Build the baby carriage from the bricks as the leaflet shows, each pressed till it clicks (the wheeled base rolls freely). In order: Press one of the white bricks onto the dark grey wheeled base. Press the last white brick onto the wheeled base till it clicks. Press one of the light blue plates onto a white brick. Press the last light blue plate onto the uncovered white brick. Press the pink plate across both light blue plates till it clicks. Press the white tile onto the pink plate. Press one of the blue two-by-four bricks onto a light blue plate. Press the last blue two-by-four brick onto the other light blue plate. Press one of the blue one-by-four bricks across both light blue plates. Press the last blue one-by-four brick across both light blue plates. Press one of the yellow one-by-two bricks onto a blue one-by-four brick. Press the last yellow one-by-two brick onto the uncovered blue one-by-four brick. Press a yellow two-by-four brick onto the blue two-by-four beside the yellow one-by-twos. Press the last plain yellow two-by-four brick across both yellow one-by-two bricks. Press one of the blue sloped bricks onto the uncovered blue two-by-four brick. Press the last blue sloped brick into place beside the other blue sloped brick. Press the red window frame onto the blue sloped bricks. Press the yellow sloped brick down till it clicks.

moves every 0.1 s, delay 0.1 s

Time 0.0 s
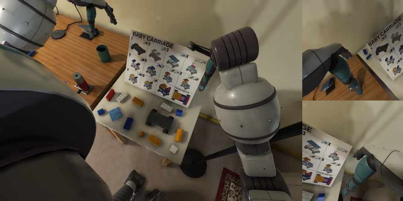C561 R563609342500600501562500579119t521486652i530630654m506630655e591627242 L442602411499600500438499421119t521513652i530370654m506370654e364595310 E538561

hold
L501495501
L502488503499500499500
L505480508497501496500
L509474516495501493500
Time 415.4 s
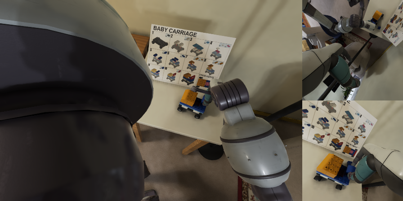C562 R570643331501600499546500589013t522534653i523580654m509556579e592619201 L593508344584544532509431572053t522492653i521392654m509446593e443452361 E567562

R501503499
R500502500
hold
hold
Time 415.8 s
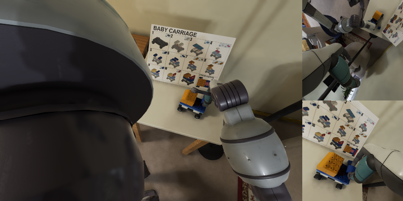C562 R570644331501600498546501589013t522534653i523580654m509556579e592619201 L593508344584544532509431572053t522492653i521392654m509446593e443452361 E567562

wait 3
R501500501
hold
R501501500
R500502499
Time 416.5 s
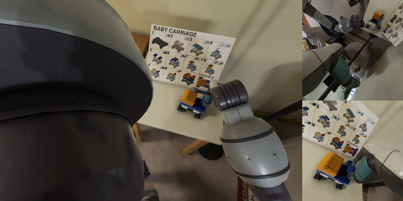C562 R570644331501600498546501589013t522534653i523580654m509556579e592619201 L593508344584544532509431572053t522492653i521392654m509446593e443452361 E567562

R499502499
R499501499
hold
R500503500
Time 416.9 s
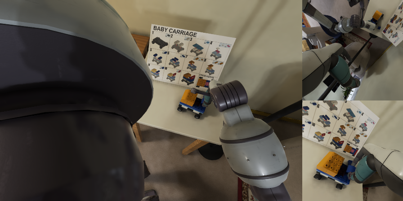C562 R570645330501600499546501589013t522534653i523580654m509556579e591619200 L593508344584544532509431572053t522492653i521392654m509446593e443452361 E567562

R500506500
R500507500
R501509500
R501510500
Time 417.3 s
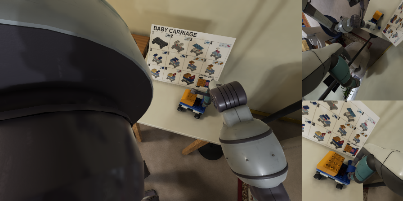C562 R570646331501600499546501589013t522534653i523580654m509556579e591620200 L593508344584544532509431572053t522492653i521392654m509446593e443453362 E567562

R501510500500500501500
hold
Rt502522494
hold
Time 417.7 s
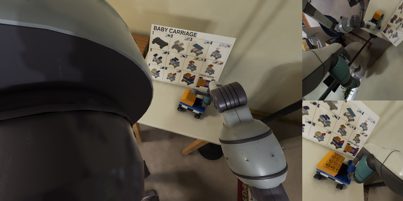C562 R570646331500600500545500589013t522534653i523580654m509556579e591620200 L593508344584544532509431571053t522492653i521392654m509446593e443453362 E567562

hold
R501507500
R501505500
R500503500
R500502500
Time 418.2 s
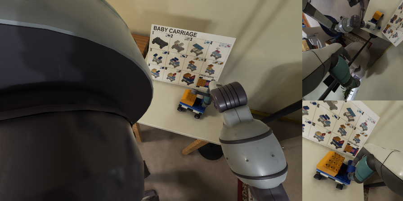C562 R570646331500600499546501589013t522534653i523579654m509556579e591620200 L593508344584544532509431572053t522492653i521392654m509446593e443453362 E567562

hold
hold
Rt501517495i503483495
Rt500506499i501494499
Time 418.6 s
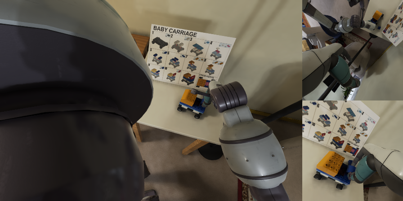C562 R570646331500600499546501589013t522534653i523580654m509556579e591620200 L593508344584544532509431572053t522492653i521392654m509446593e443452362 E567562

Rt500499500i500501500
hold
Rt500499500
Ri500501500
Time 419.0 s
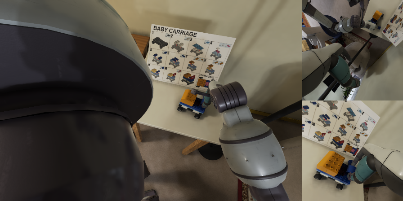C562 R570646331500600499546501589016t522532653i523582654m509556579e591620200 L593508344584544532509431572053t522492653i521392654m509446593e443452361 E567562

Rt500497500i499502500
R500500500t500495500i499506500m500499504
Ri499506500m500500507
Rt500498500m500500507
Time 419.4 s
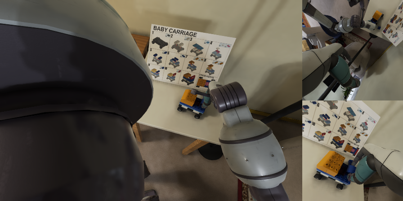C562 R570646331500600499546501589022t522528653i522586655m509555581e591620200 L593508344584544532509431572053t522492653i521392654m509446593e443452361 E567562

Rm500500507
Rm500499506
Rm500499505
R500497500m500500503
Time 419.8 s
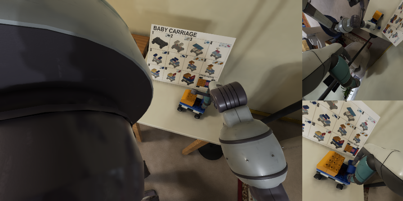C562 R570646331500600499546501589024t522527653i522589655m509554590e591620200 L593508344584544532509431572053t522492653i521392654m509446593e443452361 E567562

R500493500
R500489500
R500489500m500500501e506494503
R500490500
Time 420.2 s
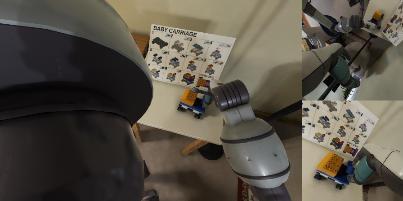C562 R570643331500600499546501589024t522527653i522589655m509555592e591620200 L593508344584544532509431572053t522492653i521392654m509446593e443452361 E567562

R500492500
hold
R500498500
R500500500
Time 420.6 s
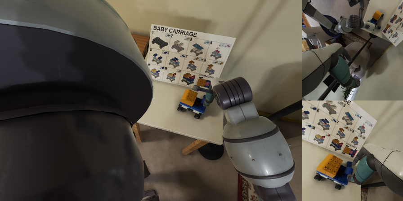C562 R570640331500600499546501589024t522527653i522589655m509554593e593618201 L593508344584544532509431572053t522492653i521392654m509446593e443452361 E567562

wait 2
Rt500496501i500506501
Rt499484502i499516502
Rt500474501i499530500
Rt500466498i500530498
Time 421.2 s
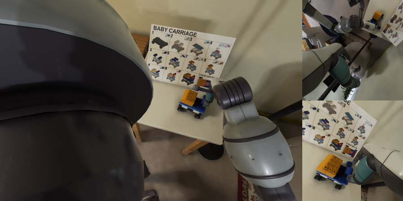C562 R570640331500600499546501589033t521521654i522596656m509554593e593618202 L593508344584544532509431572053t522492653i521392654m509446593e443452361 E567562

Rt501475497i501521497
Rt500485497i500511497
hold
Ri500503499
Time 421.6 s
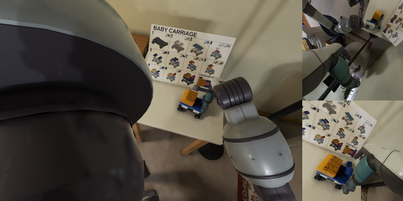C562 R570640331500600499546501589082t521488652i522627654m509554593e593618202 L593508344584544532509431572053t522492653i521392654m509446593e443452361 E567562

hold
hold
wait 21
R500491500t501501500i500492502
R500480500500502499500t500505501i500488502
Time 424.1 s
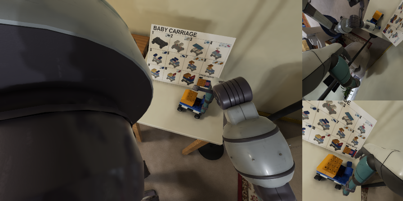C562 R570640331500600499546501589086t521486652i522630652m509554593e593618201 L593508344584544532509431572053t522492653i521392654m509446593e443452361 E567562

R501467502501507499500t500508501i500487501
R502458504501513500500t500510501i500489500
R503452506501517499500t500510500i500490500e501487532
R505450509501519499500t500510500i500490500e504480538
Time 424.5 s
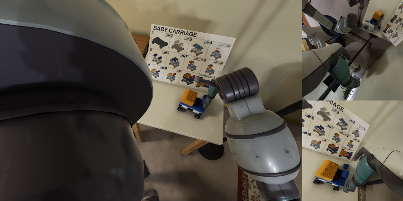C562 R570628331500600500554500584069t522494653i522614654m509554593e593616207 L593508344584544532509431572053t522492653i521392654m509446593e443452362 E567562

R508450513500519499500t500510500i500489494e515464540
R510454516500519499500t500511500i501489488e525449539
R513468519500517498500t500510497i502490484e523449533
R513488520500514498500t501510491i503492487e515461525
